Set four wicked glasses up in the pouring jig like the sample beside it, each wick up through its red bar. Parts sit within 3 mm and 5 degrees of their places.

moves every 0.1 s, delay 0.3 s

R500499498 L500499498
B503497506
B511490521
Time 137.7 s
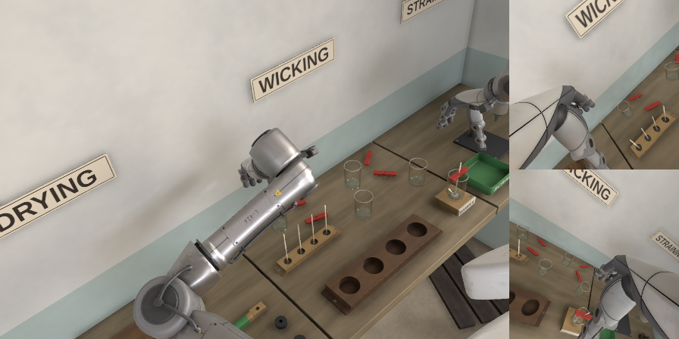C540 R602684481500600499455500589104t509490633i525612635m507613635r489613631e687672432 L481688449500600500546500411104t509510633i525388635m506387635r489387631e440669360

L499500500 B521481540
B529475552
B531474555
B526478547
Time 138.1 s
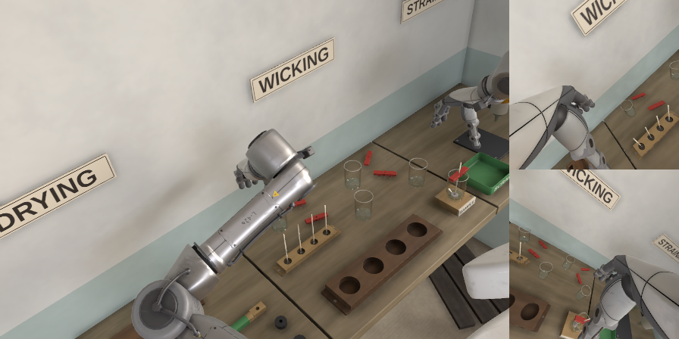C540 R594684486500600500450500586104t509490633i525612635m507613635r489613631e682672443 L475688447499600500551500414104t509510633i525388635m506387635r489387631e439669358

B516485531
R501494492
hold
hold
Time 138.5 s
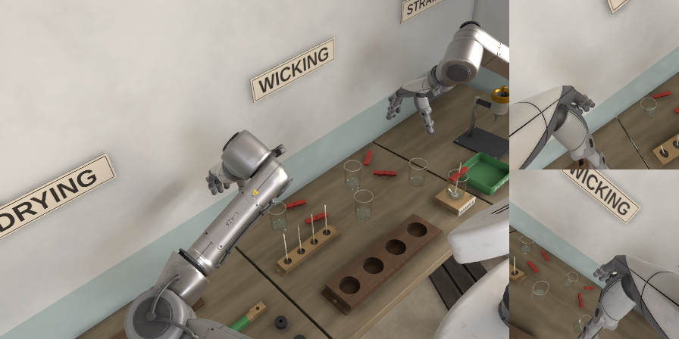C540 R574685502500600499439501579104t509490633i525612635m507613635r489613631e666672469 L460689448500600499562499421104t509510633i525388635m506387635r489387631e437669352

hold
hold
hold
hold
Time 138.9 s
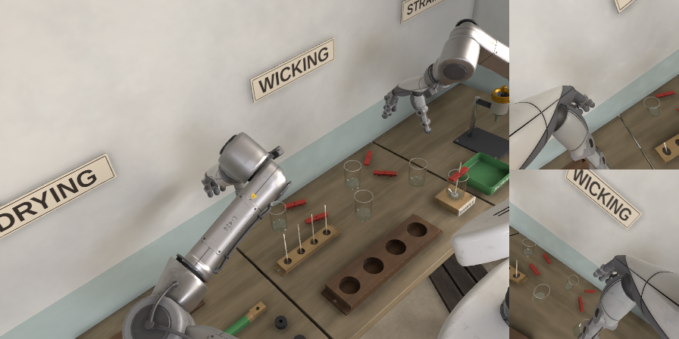C540 R574684500500600500438500579104t509490633i525612635m507613635r489613631e666672469 L461688445500600500562500421104t509510633i525388635m506387635r489387631e437669351

hold
hold
hold
hold
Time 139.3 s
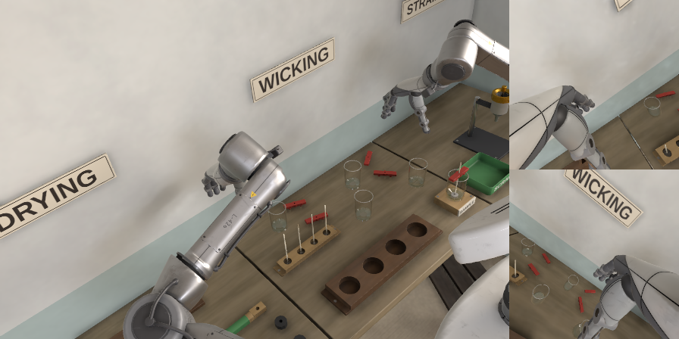C540 R574684501500600499438501579104t509490633i525612635m507613635r489613631e666672469 L460688446500600500562500421104t509510633i525388635m506387635r489387631e437669352

R500497499 L500497499
R500491498e498494501 L500491498e500493501
R500484498e498486501 L500484498e500486501
R500478498e498481502 L500478498e500481501
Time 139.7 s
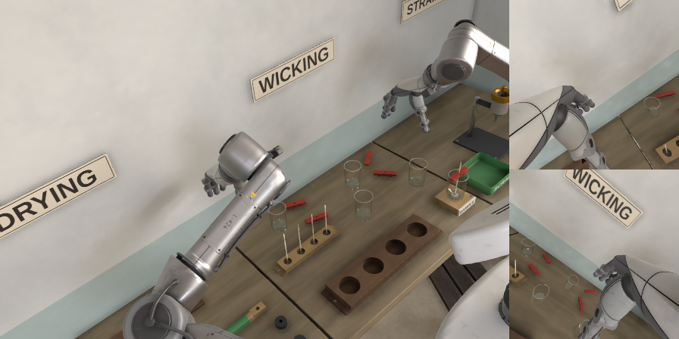C540 R574684501500600499438501579104t509490633i525612635m507613635r489613631e666672469 L460688446500600499562500421104t509510633i525388635m506387635r489387631e437669352

R500474498e496479502 L500474498e501478502
R500475498e496480502 L500476498e501479502
R500478498e497482502 L500479498e501481502
R500479498e497482502 L500479498e500481502
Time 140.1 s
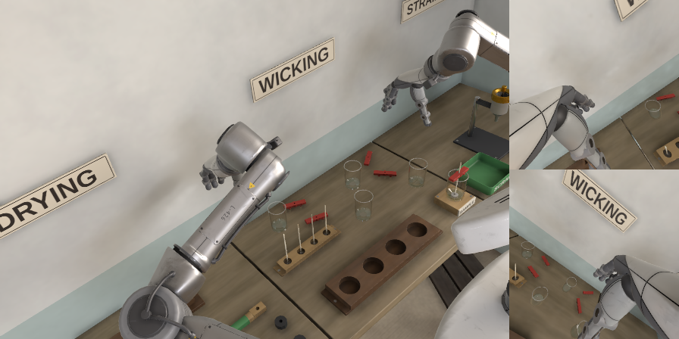C540 R574676501500600499438501579104t509490633i525612635m507613635r489613631e666664469 L460680446500600500562500421104t509510633i525388635m506387635r489387631e437661352

R500476498e497479502 L500476498e500479502
R500476498e497478502 L500476498e500478501
R500475498e497477502 L500476498e501477501
R500478498e498480501 L500478499e500479501
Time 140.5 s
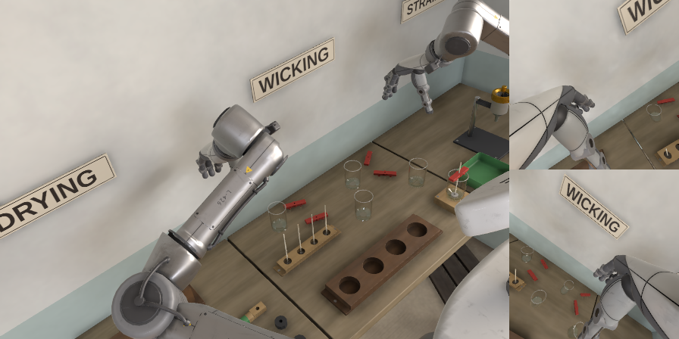C540 R574667501500600499438501579104t509490633i525612635m507613635r489613631e666655469 L460670446500600500562500421104t509510633i525388635m506387635r489387631e437653352

R500477499e497480502 L500477499e501479502
R500478499e497480502 L500478498e500480502
R500477498e497479502 L500478498e500479501
R500476498e498478501 L500477498e500478501
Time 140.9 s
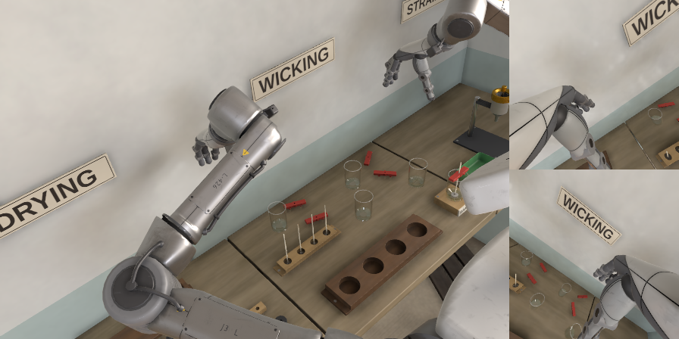C540 R574657501500600499438501579104t509490633i525612635m507613635r489613631e666646469 L461661446500600500562500421104t509510633i525388635m506387635r489387631e437643352

R500476498e497478501 L500477498e500478501
R500479498e498480501 L500480498e500481501
R500486498e499484501 L499486498e500486501
L499493498e500492501
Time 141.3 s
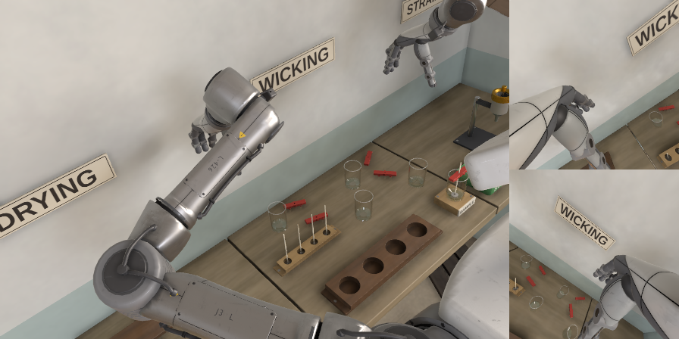C540 R574648501500600499438501579104t509490633i525612635m507613635r489613631e666636469 L461652446500600500562500421104t509510633i525388635m506387635r489387631e437633352

Le500499501
L500499499
hold
R500497498
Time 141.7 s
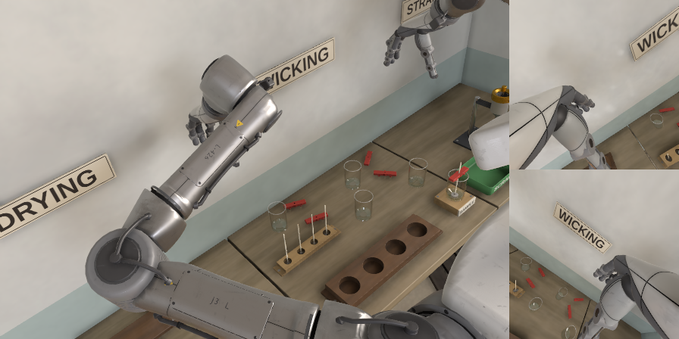C540 R574645501500600499438501579104t509490633i525612635m507613635r489613631e667632469 L460648446500600500562500421104t509510633i525388635m506387635r489387631e437629351

R500498498t500501500i500499500m500499500r500499500
R496502497t501504501i500496501m500495500r500496500
R491507497t501507500i500493500m500492500r500492500
R481516496t501509500i500491500m500490500r500490500
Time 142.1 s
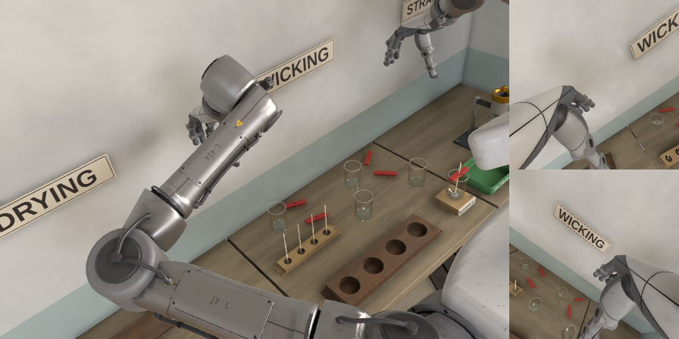C540 R574644501500600499438501579104t509490633i525612635m507612635r489613631e666632469 L460648446500600500562500421104t509510633i525388635m506387635r489387631e437629352

R471525494t501506500i500491500m500495500r500495500
R465532493t501504500i500496500m500495500r500495500
R462535492t500504500i500499500m500499500
R462536492t500512501i500495501m500496500r500497500
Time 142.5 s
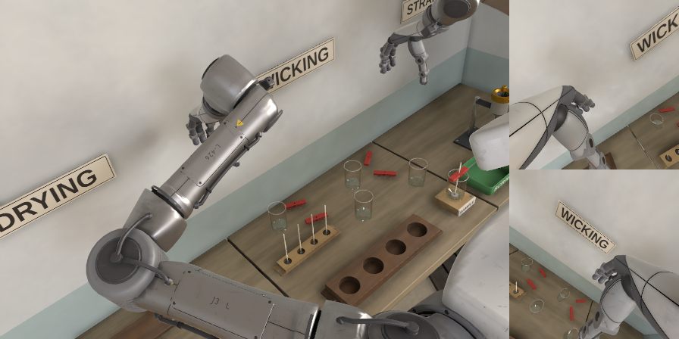C540 R566651500500600499438501579086t510500634i525601636m506602635r489603631e661635472 L461648446500600500562500421104t509510633i525388635m506387635r489387631e437629352

R462535492t500501500i500499500m500498500
R462535492
R461536492
R461536492e463528506
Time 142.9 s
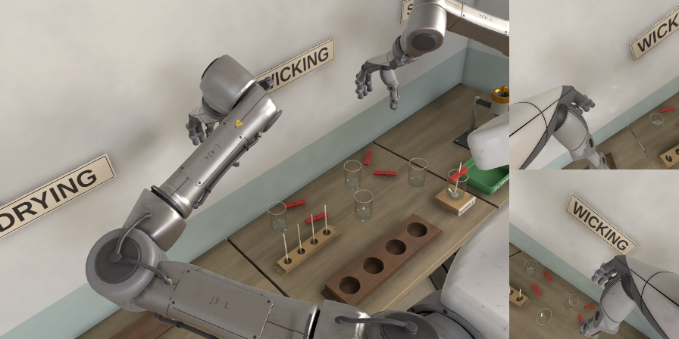C540 R551667498501600499438501579074t511508634i525597636m506599635r489600631e649644478 L460648446500600500562500421104t509510633i525388635m506387635r489387631e437629352

R461536492
R462536492
R462536492
R462536493
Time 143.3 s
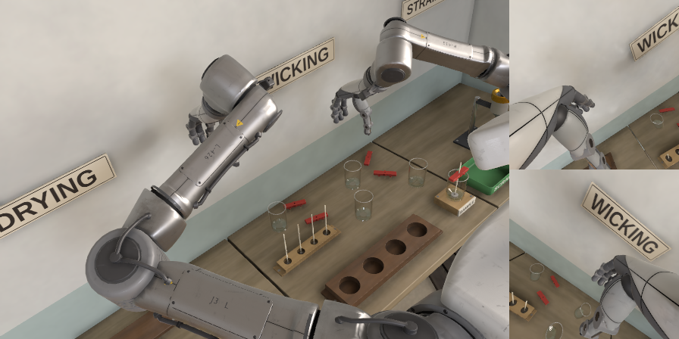C540 R534682496501600499438501579079t511503634i525598636m506599635r489599631e634654481 L460648446500600500562500421104t509510633i525388635m506387635r489387631e437629352

R462536493
R462536493
R462536493e464524492
R462535493501500501500e464524490
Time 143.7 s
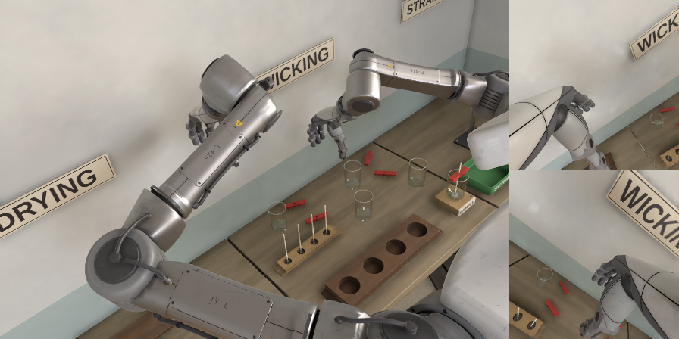C540 R518698493501600499438501579079t511503634i525599636m506599635r489599631e619663480 L460648446500600500562500421104t509510633i525388635m506387635r489387631e437629352

R462536493e464522489
R462536494e464520487
R463536494
R464535494
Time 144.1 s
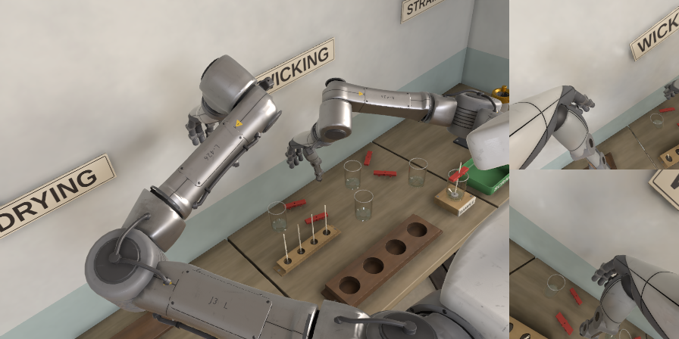C540 R501714491501600499438501579079t511503634i525599636m506599635r489599631e604672477 L460648446500600500562500421104t509510633i525388635m506387635r489387631e437629352

R467532494
R475524496
R484516497
R493507499
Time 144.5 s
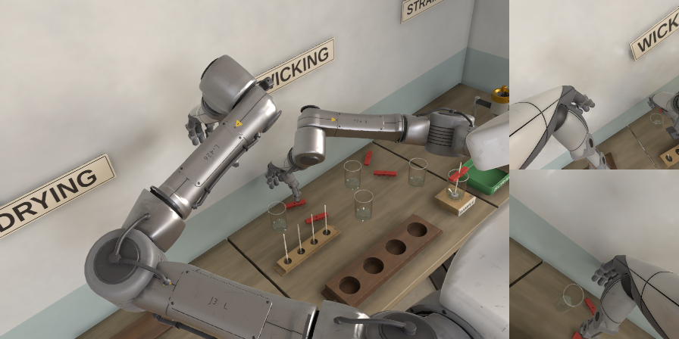C540 R486728489501600500438501579079t511503634i525599636m506599635r489599631e590678471 L460648446500600500562500421104t509510633i525388635m506387635r489387631e437629352

hold
L502499499
hold
hold
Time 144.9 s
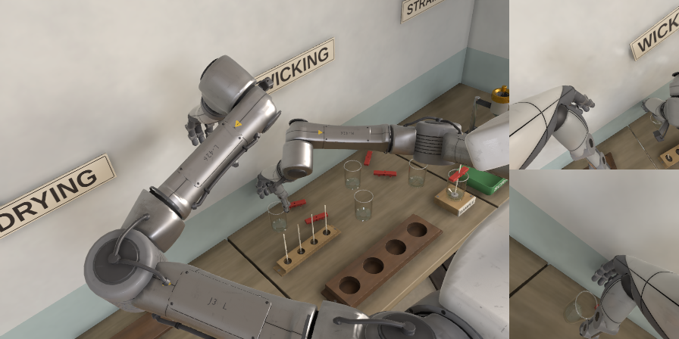C540 R481733488500600500438500579079t511503634i525599636m506599635r489599631e585679469 L460648446500600500562500421104t509510633i525388635m506387635r489387631e437629352

hold
hold
R502498499
hold
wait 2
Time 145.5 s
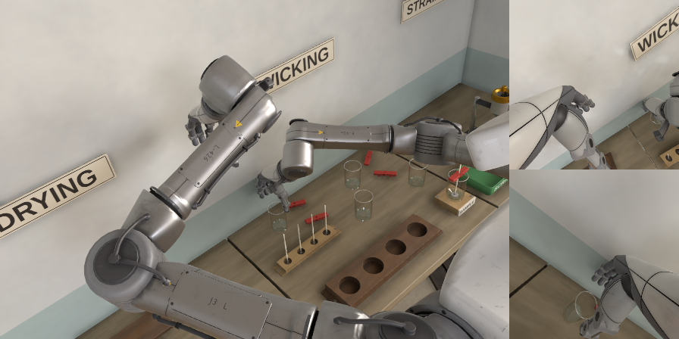C540 R481733488500600500438500579079t511503634i525599636m506599635r489599631e586680469 L460648446500600500562500421104t509510633i525388635m506387635r489387631e437629351

R501510499t500503500i500498500m500497500r500497500
R502521499t501506500i500495500m500494500r500494500
R502526499t501509500i500492500m500491500r500491500e498515492
R502524500t502510500i500490500m500490500r500490500e498514492
R501515500t502511500i500489500m500489500r500490500e497509494
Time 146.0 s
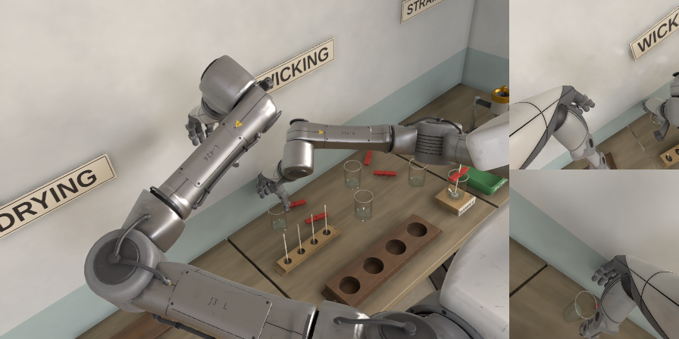C540 R481736488500600500438500579076t511505634i525597636m506597635r489597631e586681468 L460648446500600500562500421104t509510633i525388635m506387635r489387631e437629351

R501506500t502510500i500489500m500489500r500489500
Rt500500501i500495500m500495500r500495500
Rt499496500m500500499r500495500
Rt500505499i500498499m500499499r500496500
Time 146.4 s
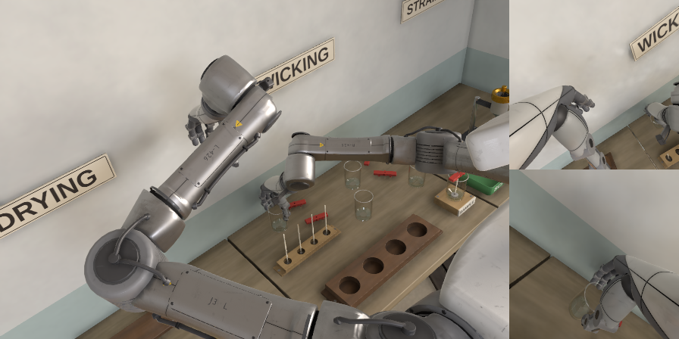C540 R482744488500600500438500579051t513517634i525584636m506584635r489585631e586685466 L460648446500600500562500421104t509510633i525388635m506387635r489387631e437629352

Rt501511498i500494499m500497499
Rt501515498i499492499m500495500
R501497499t500513499
R501491499t501514498i499490498m500494499r500498500
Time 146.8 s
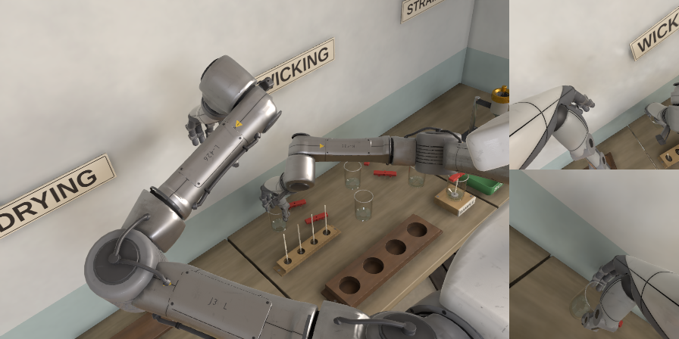C540 R482744488500600500438500579048t513517634i525581635m506582635r489578631e586685466 L460648446500600500562500421104t509510633i525388635m506387635r489387631e437629351

R501483499t501514498m500493498
R502470498t500514498
R503458496t501514498m500494499
R506450492t501514498i499491499e501481509
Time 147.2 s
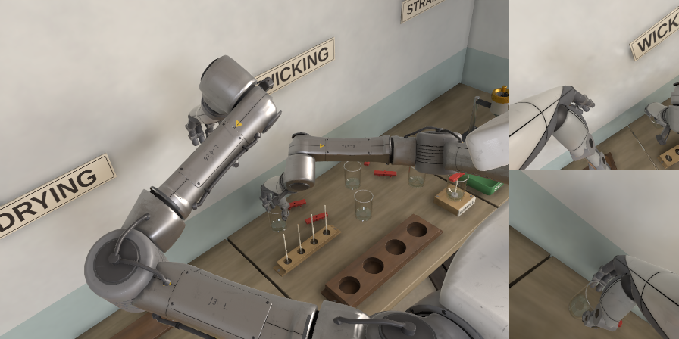C540 R482742488500600500438500579046t513519634i525580635m506581635r489576631e586684467 L460648446500600500562500421104t509510633i525388635m506387635r489387631e437629351

R509447487t500515498e503481509
R515451480t500514498e506483509
R520456473t500514497
R525467466t500514497
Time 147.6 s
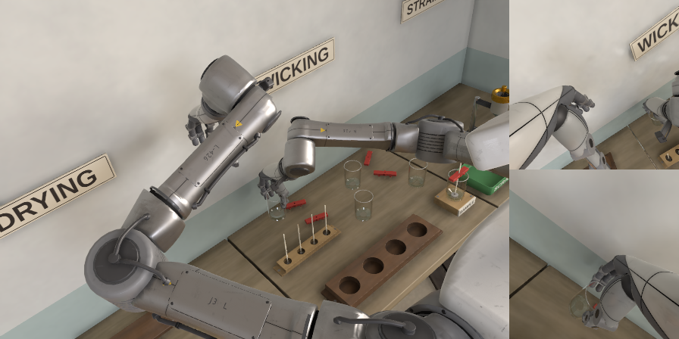C540 R483725486500600500438500579046t513518634i525580635m506581636r489575631e588676471 L460648446500600500562500421104t509510633i525388635m506387635r489387631e437629351

R529476461t500515498
R531487457t500515498e511502503
R533494455t500515498e510507501
R533498454t500515498e509506501
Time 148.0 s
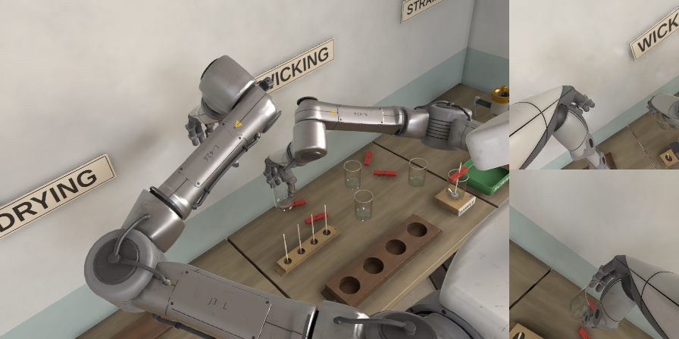C540 R491709474499600501439499579046t513518634i525580636m506581636r489575631e593671475 L460648446500600500562500421104t509510633i525388635m506387635r489387631e437629351

R533500455t500515498e505491504
R533501455t500515498e502477508
R533503454t500515498e497471508
R532510456t500515498e493478504
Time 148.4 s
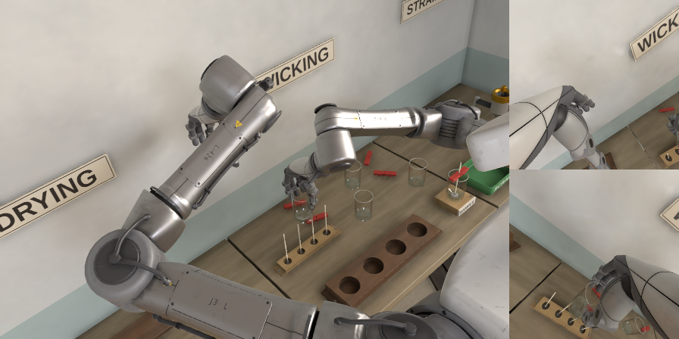C540 R504707456499600501438499579046t513518634i525580636m506581636r489575631e597671476 L460648446500600500562500421104t509510633i525388635m506387635r489387631e437629352

R530518458t500515498m500494498e489483501
R526529464t500515498e489496498
R521538471t500515498e489504496
R515545479t500515498e492512495
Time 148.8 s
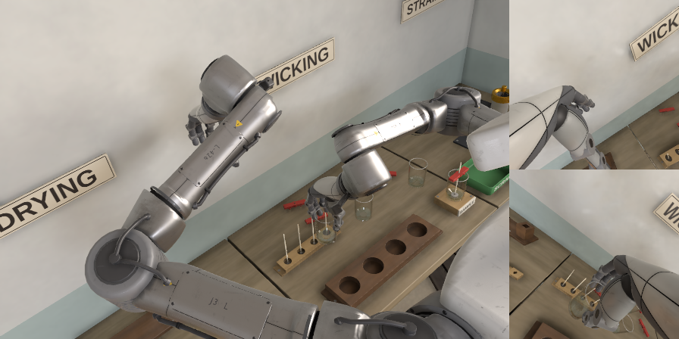C540 R517710438499600501439499579046t513518634i525580636m506581636r489575631e595662478 L460648446500600500562500421104t509510633i525388635m506387635r489387631e437629352

R510543487t500515498e497516495
R506533493t500515498e502517496
R503521497t500515498
R502509499t500515498
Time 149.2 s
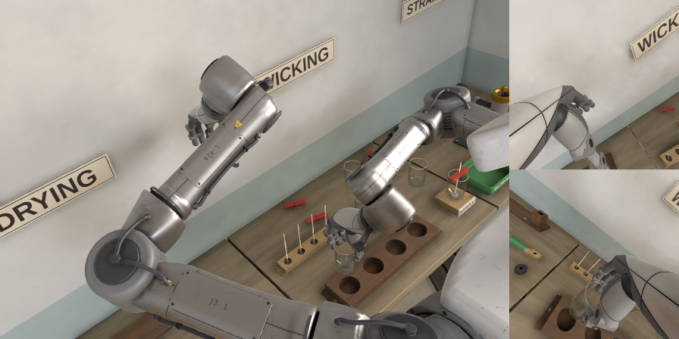C540 R524726427500600501439499579046t513518634i525580636m506580635r489575631e591666476 L460648446500600500562500421104t509510633i525388635m506387635r489387631e437629352

R501502500t500515498
Rt500515498
Rt500515498
R501499499t500515498
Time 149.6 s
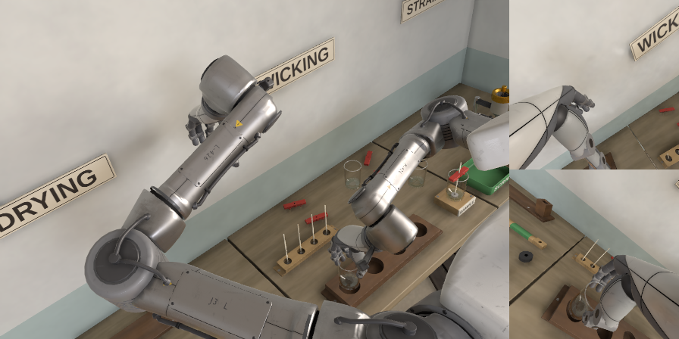C540 R525734426500600500439500579046t513518634i525580636m506580635r489575631e592670475 L460648446500600500562500421104t509510633i525388635m506387635r489387631e437629352

R501503500t500515498
R501508501t500515498
R501513501t500515497
R502515500t500515497
